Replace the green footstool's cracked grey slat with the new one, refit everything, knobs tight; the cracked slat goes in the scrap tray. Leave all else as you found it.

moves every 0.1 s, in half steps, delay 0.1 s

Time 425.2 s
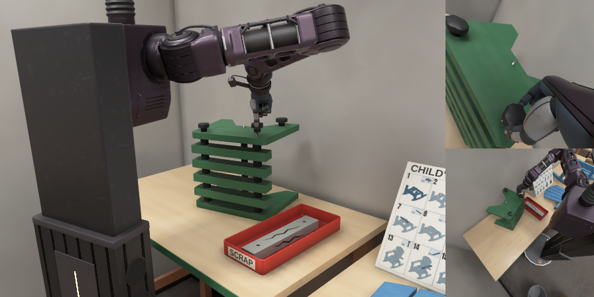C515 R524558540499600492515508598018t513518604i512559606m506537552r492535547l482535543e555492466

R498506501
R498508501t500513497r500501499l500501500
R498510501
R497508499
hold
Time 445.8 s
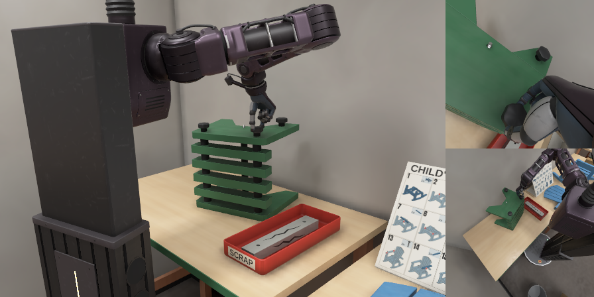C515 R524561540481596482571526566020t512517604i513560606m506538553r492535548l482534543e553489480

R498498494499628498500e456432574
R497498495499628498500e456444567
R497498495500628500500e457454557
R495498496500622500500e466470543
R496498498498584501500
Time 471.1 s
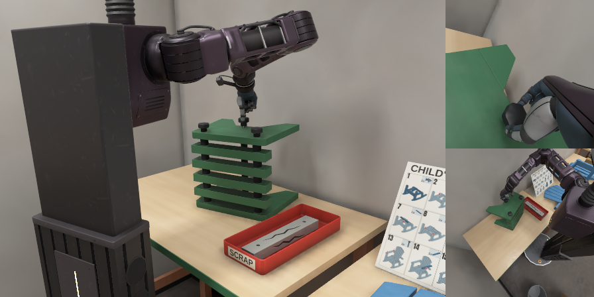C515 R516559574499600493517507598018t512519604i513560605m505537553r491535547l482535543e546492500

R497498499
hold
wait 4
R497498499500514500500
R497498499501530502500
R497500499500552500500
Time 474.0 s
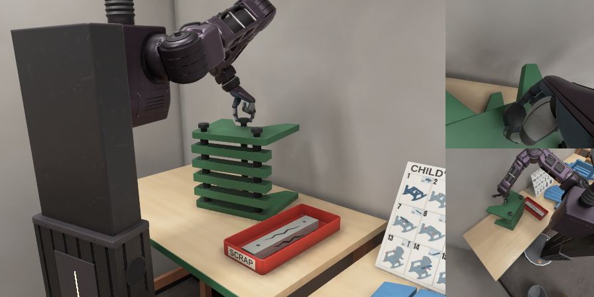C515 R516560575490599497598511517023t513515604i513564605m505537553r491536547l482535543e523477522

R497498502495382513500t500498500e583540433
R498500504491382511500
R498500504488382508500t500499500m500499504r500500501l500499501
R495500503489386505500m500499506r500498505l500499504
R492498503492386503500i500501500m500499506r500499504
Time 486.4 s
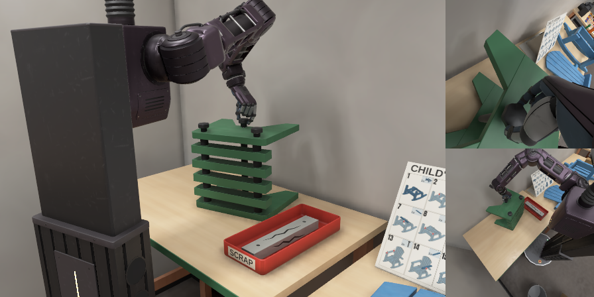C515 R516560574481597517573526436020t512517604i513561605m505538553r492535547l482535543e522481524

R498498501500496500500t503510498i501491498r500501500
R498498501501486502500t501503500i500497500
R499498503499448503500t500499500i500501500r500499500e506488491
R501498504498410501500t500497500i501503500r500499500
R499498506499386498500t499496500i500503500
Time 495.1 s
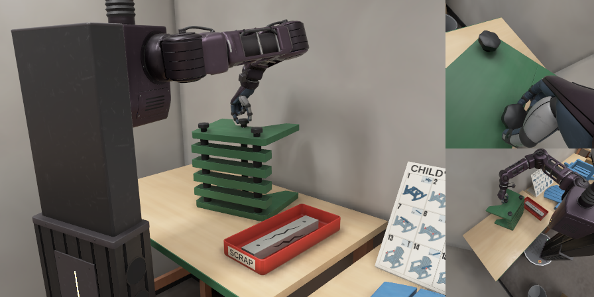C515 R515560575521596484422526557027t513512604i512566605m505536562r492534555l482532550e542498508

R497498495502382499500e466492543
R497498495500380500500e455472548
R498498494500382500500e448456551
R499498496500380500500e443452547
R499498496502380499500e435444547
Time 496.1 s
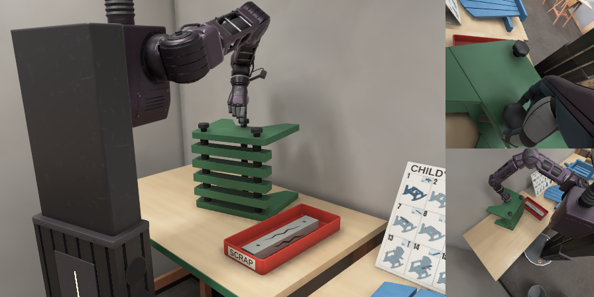C515 R515560574504597526486526404027t513512604i512566605m505536562r492534555l482532550e519483527

hold
hold
hold
Rt500505500i501495500
R499498498500504500500
R499498498500508500500t500505500
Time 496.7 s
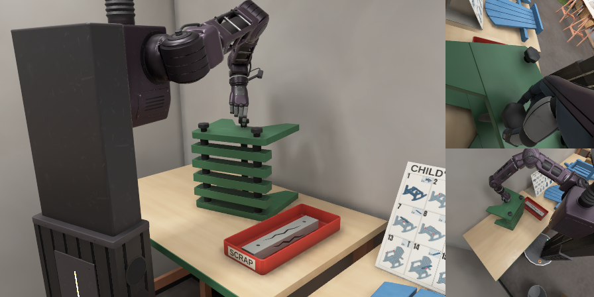C515 R516560574500596526498526404024t513514604i513564605m505536562r492534555l482532550e518482527

R497498499500516500500t500504500i500501500
R494498499500552500500t500501500i500499500
R493500500500590500500t500505499i500494499m500500499r500500499e523520491
R493500500500612500500t501510498i501488498m500500497r500500498l500501498e542532480
R494498502500616500500t502513497i501486497l501500498
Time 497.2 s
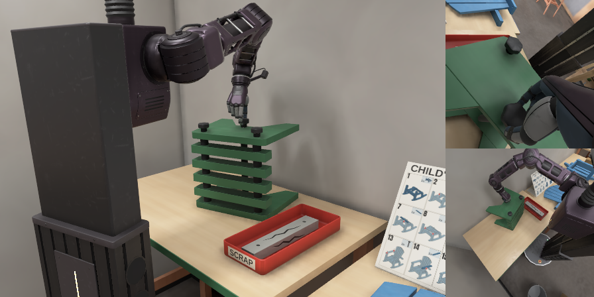C515 R515560574512597523456526414020t512517604i513562605m505536562r492534555l482532550e521484526

R495498503500618500500m500500497r500500498l501500498e547518465
R495500503500618500500t503513497i501486497m500500497r500500498l501500498e547516465
R497498502500618500500r500500498e551516455
R498498504500618500500t502513498m500500497r500500498l500500498e547512453
R498498504500618500500e540502455
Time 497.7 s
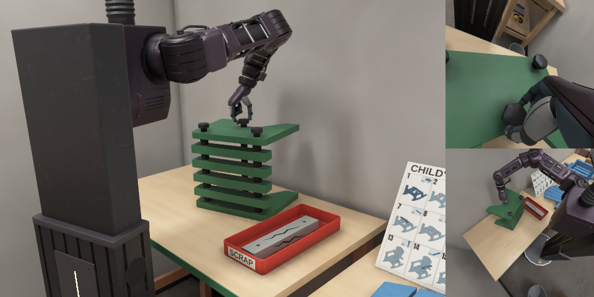C515 R515560574526597502404526493019t512517604i512561605m505537557r492534552l483533546e532489518

R498498504500618500500m500500498r500500498l500500498
R499498503502618499500m500500498r500500498e519472467
R499500503500618500500e511468473
R499500503500618500500
R501498502500618500500m500501499r500501499l500501499
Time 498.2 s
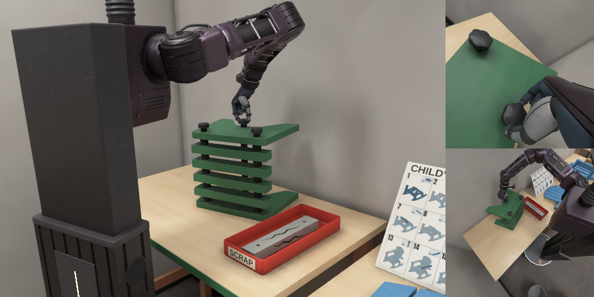C515 R516560575515597479445526579019t512517604i512561605m505537554r492533549l482533544e539486509

R500498500500616500500
R500498500500614500500e434428531
R502498499500616500500e449456528
R502500499500620500500r500501499l500501499e478492518
R501500497500620500500e504524512
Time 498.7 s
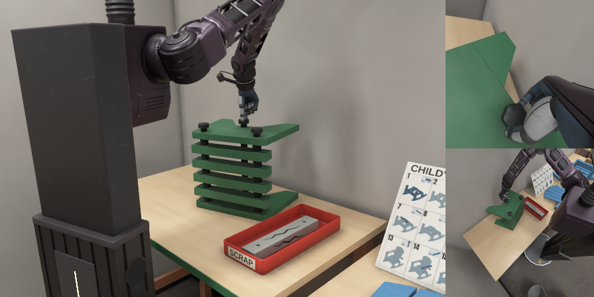C515 R516560575490597476537526589020t512517604i512561605m505538553r492534548l482534543e528469513

R501500497499620498500e517546510
R501498497499620498500e514554517
R499498496499620498500
R498500494500620500500
R497500495498620501500e470512533
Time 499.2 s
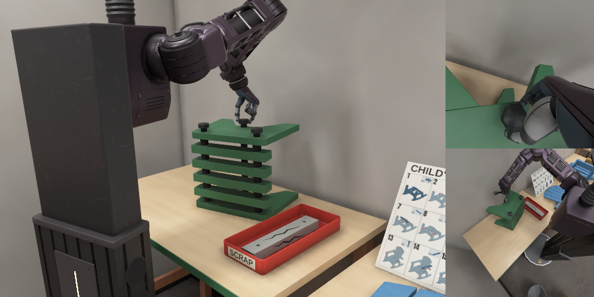C515 R516560574474597497596526514020t511517605i512560605m505538553r492535547l482535543e529478517

R497498495498620501500e465508534
R495498496498616501500
R495500496498578501500
R496500498498536501500
hold
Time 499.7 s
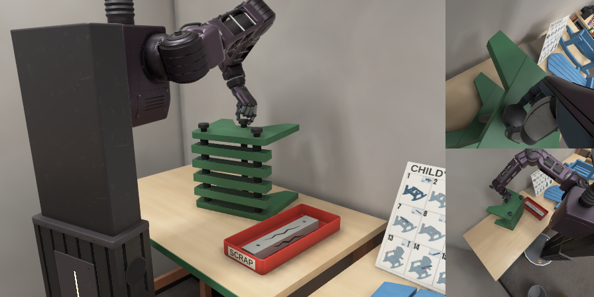C515 R516560574480597517574526438020t511517605i512560605m505538553r492535547l482535543e522481524

hold
R496498501498496501500t503512498i502490498r500501500
R496500501498486501500t501504499i501496499
R498500501500448500500t500499500i500501500r500499500e506488491
R501500504500408500500t499496500i500502500r500499500
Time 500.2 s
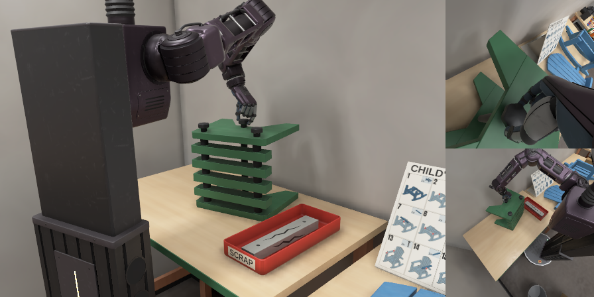C515 R516561574479597515577526442020t512517604i512562605m505538553r492536547l482535543e522481524

R499498506500386500500t499495500i500505500
R498498504500382500500t499496500i500504500e530488467
R497498502501382502500e543504460
R494500502500382500500e559530455
R495500503500382500500m500499503r500500503l500500501
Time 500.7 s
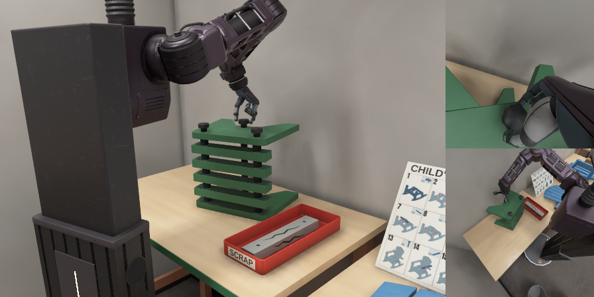C515 R516560575475596491591526533028t511511605i512566605m505538553r492535547l482535543e529478517

R495498503500382500500t501500500m500499506r500499503l500499504
R494498502500380500500m500499506l500499503
R491500501500382500500t501501500m500500505r500499505l501499505e527520472
R493500500500382500500t501501500m500500504
R492500498500380500500l500499503
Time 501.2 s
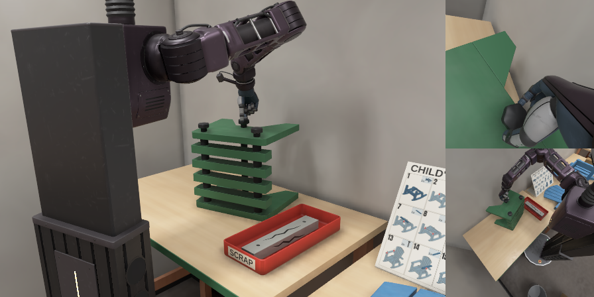C515 R516560575495596474518526595027t512511605i512566605m505536560r492534553l482533547e540485508

R493498497500380500500
R493498497500380500500r499500501l500500501
R493500497500380500500e497542514
R492500496500378500500r500500501
R494500495502378499500e481528533
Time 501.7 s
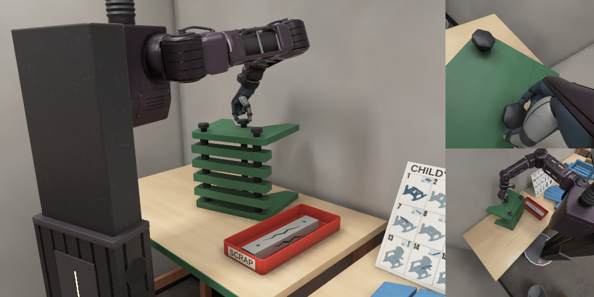C515 R515561575519596482427526563027t512512605i512566605m505536562r491533555l482533550e542496507

R495500493500378500500e473514535
R497500495500380500500e463492545
R497498495500382500500e455472551
R499498496502382499500e451460546
R499498496502380499500e443448544
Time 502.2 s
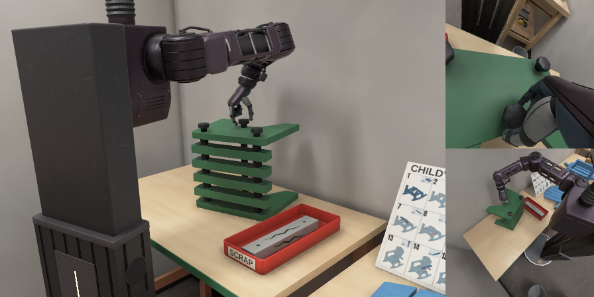C515 R515561574524597508409526468027t512512605i512566605m505536562r492533555l482533550e535497517

R501498494500380500500e433440547
R502498496500382500500e431442541
R503498498500380500500e443456530
R502498499500388500500
R502498499500426500500e485486506
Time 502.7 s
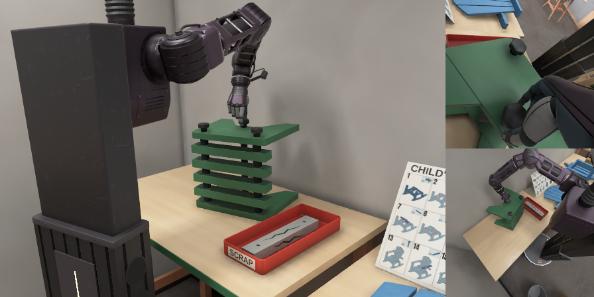C515 R516560574505597526481526405027t512512605i512566605m505536562r492533555l482533550e520484527

R499500498500470500500
hold
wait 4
R499498498
hold
R499500498
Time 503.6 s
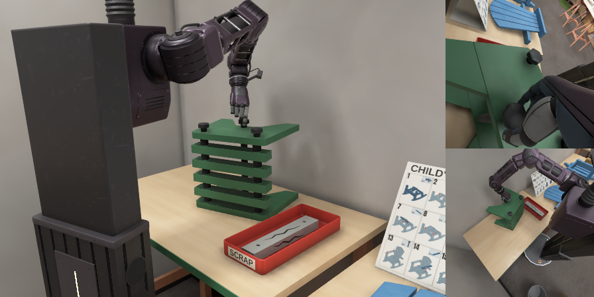C515 R516560574499597526503526403027t512512605i512566605m505536562r492533555l482533550e518482527

hold
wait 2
R497498499500502500500t500505500i500495501
R497496499500504500500
R497498499500508500500t500505500i500495500
R496498498502516499500t500505500i500495500
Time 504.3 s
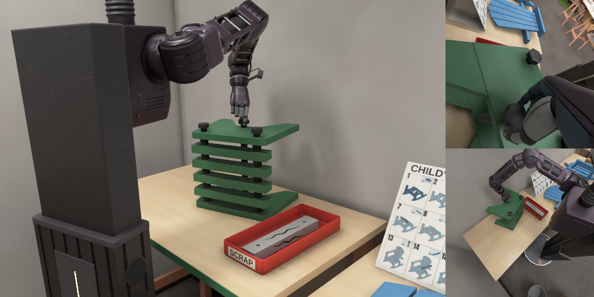C515 R516560574499597526501526403021t512516605i512563606m505536562r492533555l482533550e518482527

R494498499502550499500t501501499i501496499
R493498500500588500500t501506499i501491499m500500499r500500499
R493500500500608500500t502511498i502487497m500500497r500500497l500500498e539532483
R494500502500614500500t502514497i502485496l501500498e552538474
R495500503500614500500m500500497
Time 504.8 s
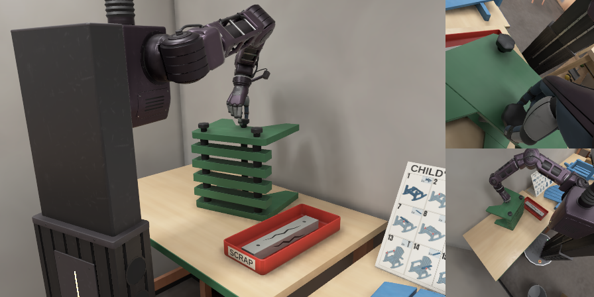C515 R516560574515596522445526421019t512517604i513561606m505536560r492534554l482533549e522485525

R495498503500614500500t502514497i501485496m500500497r500500498l501500498e542512469
R495498503500614500500r500500498e544510462
R496500505500614500500m500500497r500500498l500500498e547514455
R498498504500614500500e545510452
R499498506502614499500m500500497r500500498l500500498
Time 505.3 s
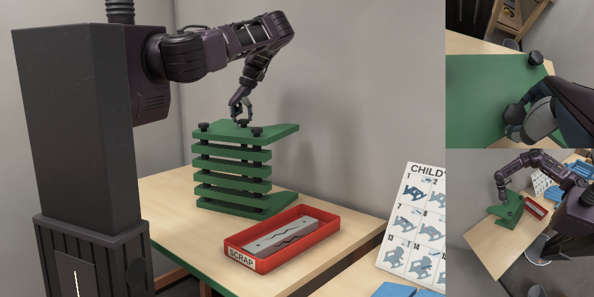C515 R515561574526597498404526504018t513518604i512561605m505536556r492533551l483533546e534490517

R501498504502614499500
R502498503500610500500e514470471
R501498502500592500500m500501499r500501498l500501499e511484480
R501498502500570500500e509492484
R500498500500558500500e506494488
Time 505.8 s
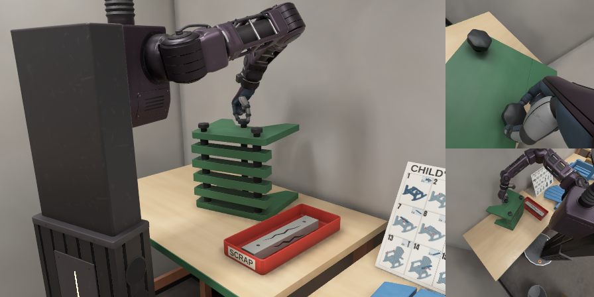C515 R516561575515597479443526578019t513518604i512561605m505537553r492534548l482534544e539486508

R500498500500554500500e506498491
R500498500499554498500t500513497r499501499l500501499e502496496
R500498500499554498500e501496497
R500498500500554500500e499494498
R500498500500554500500
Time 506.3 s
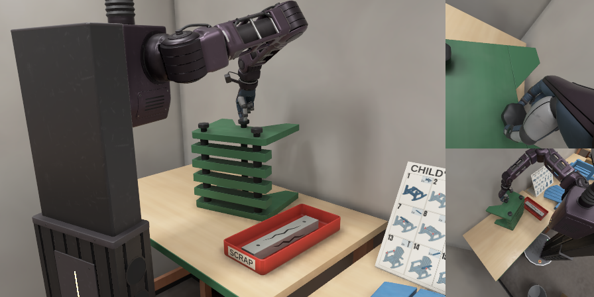C515 R516561575504597474484526595019t513517604i512560605m505537553r491535547l482535543e541485507

R502498499500554500500e498500504
R500498500499554498500
R502498499500554500500
R502498499500554500500
R501498497500554500500
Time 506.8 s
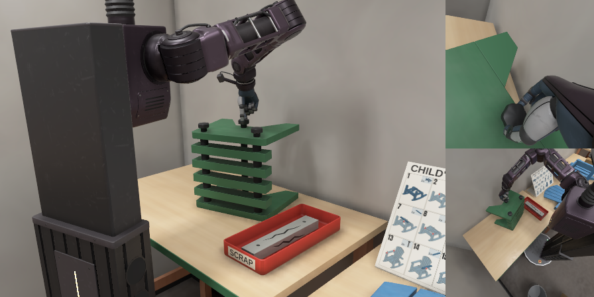C515 R516561575492597476529526592019t513517604i512560605m505537553r491535547l482535543e540484508

R501498497499554498500
R501498497500554500500
R501498497500554500500
R499498498500554500500
R499498498500554500500t499514497i502486497r500501500
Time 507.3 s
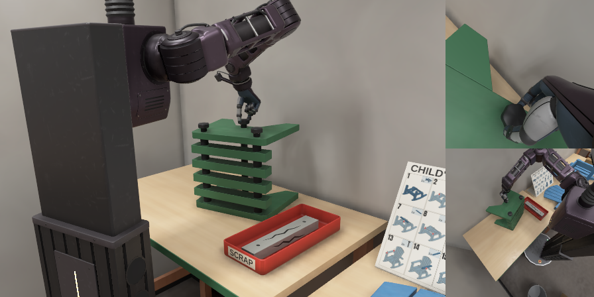C515 R516561574482597482568526569019t513516604i512559605m505537553r491535547l482535543e537483511

R499498498500554500500e484494516
R501498497498554501500
R501498497498554501500e479490519
R498498497500552500500
R498496497499552498500
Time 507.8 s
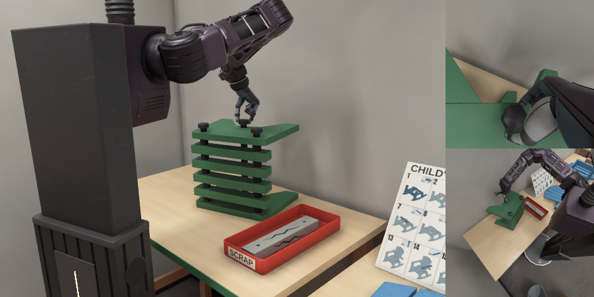C515 R516561574475596492592526530020t511516604i512559605m505537553r491536547l482535543e533482515

R498498497499552498500t503516497i502488497e481498518
R498498497500554500500
R498498497500554500500e478494518
R498498497500552500500e472486519
R498498497500552500500t505515497i501487497
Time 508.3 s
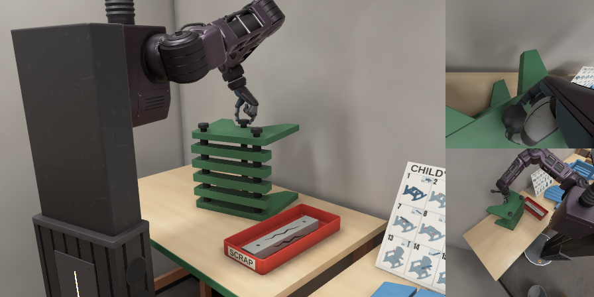C515 R516561574474597504595526485020t510516604i513559605m505537553r491536547l482535543e528481519

R496498498500554500500
R496498498500554500500
R496498498500554500500
R496498498500550500500t508515497
R496498498498532501500
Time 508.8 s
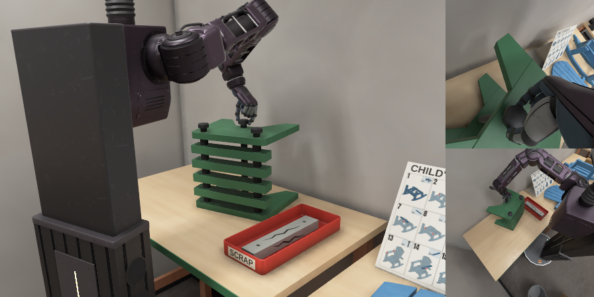C515 R516561574479597515578526444020t508516604i513559606m505537553r491536547l482535543e524481523

R497498499498514501500
Re496496501
R497498499502498499500t510515497
hold
hold
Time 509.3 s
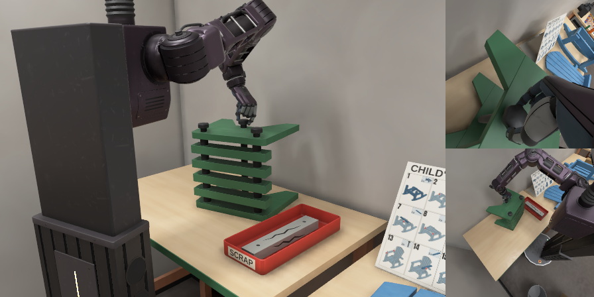C515 R516561574481597517574525437020t510516604i513560606m505537553r491536547l482535543e523482524

hold
hold
R498498501498486501500t505508499i500493499
R498498501498472501500t499500500i500499500e496486498
R498498501500478500500t499498500i500502500
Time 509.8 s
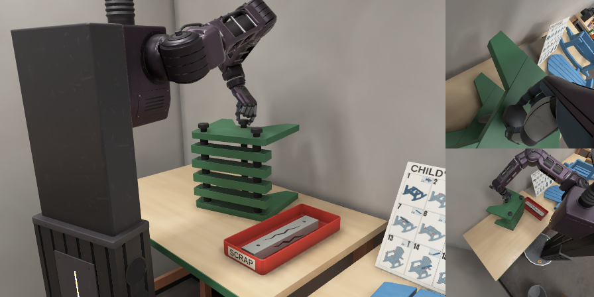C515 R516561574480597515577525442020t511516604i513560606m505537553r491536547l482535543e523482524

Rt499496500i500504500
R496500498500498500500t501490500i501511500m500499502r500500501l500500501
R496498498t502488500i500515500m500500505r500497503l501498502
R497492499t502491500i500511499m500499506r500498505l500498504
R497484499m500500505r500499503l500499502
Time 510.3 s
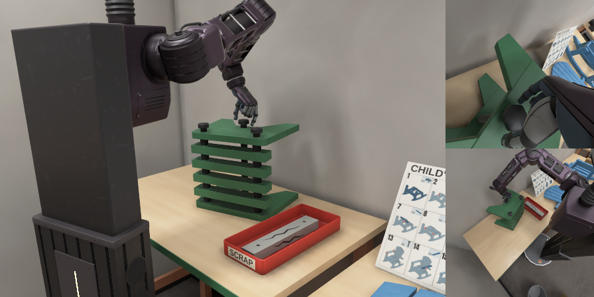C515 R516560574478597514582526448038t511505604i513574606m505537556r492534549l482534544e522480523

R497476499t501499500m500500504r500500502l500500502
R496468498500498500500m500500503r500500502
R493454493500486500500l500500501
R489440484500468500500i499499500r500500502l500500501
R481430472500442500500r500500502l500500501e501430456
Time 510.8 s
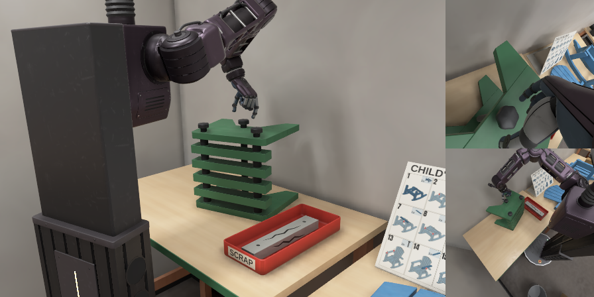C515 R516552573478597512585526453041t512503604i513576605m505536562r492533553l482533547e523476521

R474432462500420500500l501500501e502422443
R465448449500408500500r500500502l501500501e514436436
R461468440498408501500l500500501e528460435
R458490436498412501500l500500501e533482443
R459504441498422501500l500500501e537500452
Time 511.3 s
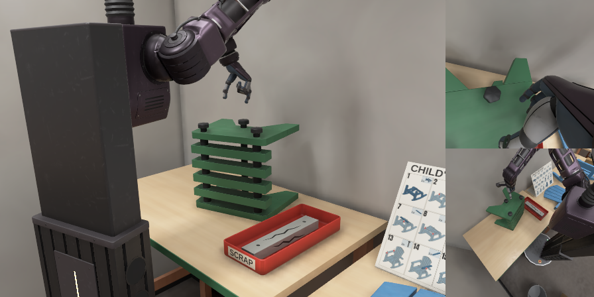C515 R508540561475597495594526521041t512503604i512575605m505536562r492533555l482533549e526460507

R463512450498434501500
R471514462500448500500
R481510476500470500500
hold
hold
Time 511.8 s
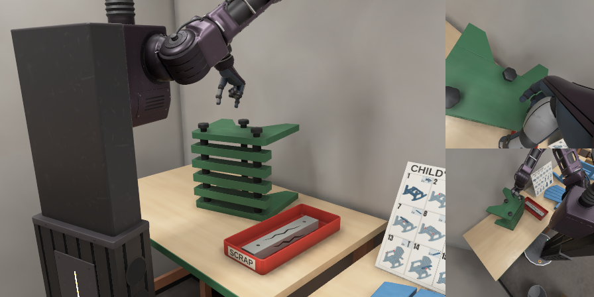C515 R502542550480597484576526560041t512503604i512575605m505536562r492533556l482533550e533461499

R498500501500500500500
hold
hold
R482506513499462498500t500502500i500496500
R464514525499422498500t501507500i501491500m500500499r500501499
R456518531500400500500t500502500i500497500m500500501e507524514
